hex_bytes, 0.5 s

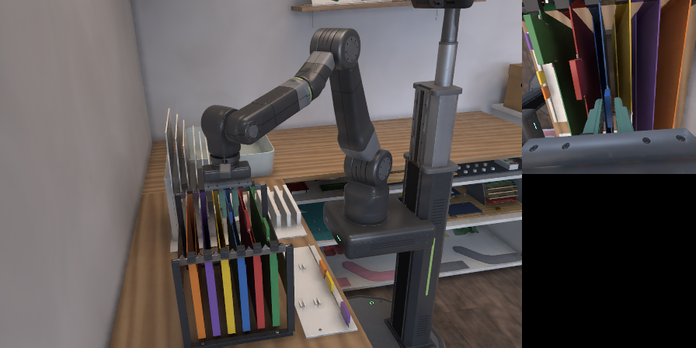R -99 491 918, 0 100 0, -99 0 -17, 16. Base. Camera 766, -2 40 92, 100 5 0

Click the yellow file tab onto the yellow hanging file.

7FC7E76E880A7FA801C46800800800
